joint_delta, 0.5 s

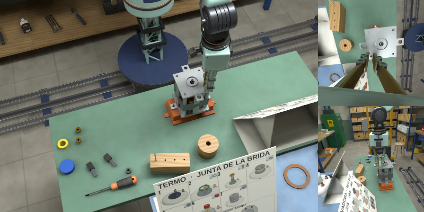R joints 0 43 95 0 41 -76, 852 -1 221, 0 0 -100, -97 24 0, 15. Torso joints 235. Base. Camera 1534 -377 1286, -52 14 -85, 30 95 -3

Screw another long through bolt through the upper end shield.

R500501500500499016500 B500500500
